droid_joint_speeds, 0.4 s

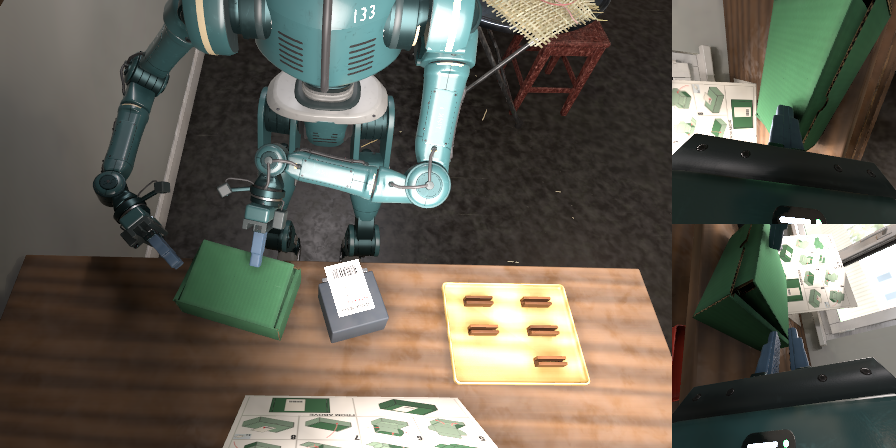R joints -18 39 7 99 117 -48 -165, 427 -287 93, 65 73 -23, 30 3 95, 14. L joints 54 0 -92 99 6 -92 -4, 419 -119 106, 73 -13 -67, -66 12 -74, 0. Torso joints 428. Base. Camera 814 25 939, -51 2 -86, -5 100 5

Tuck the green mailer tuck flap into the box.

[0.00, 0.00, 0.01, 0.00, 0.00, -0.01, 0.00, 0.88, -0.06, 0.00, -0.05, -0.08, -0.07, 0.08, 0.04, 1.00, 0.000, 0.000, 0.000, 0.000]
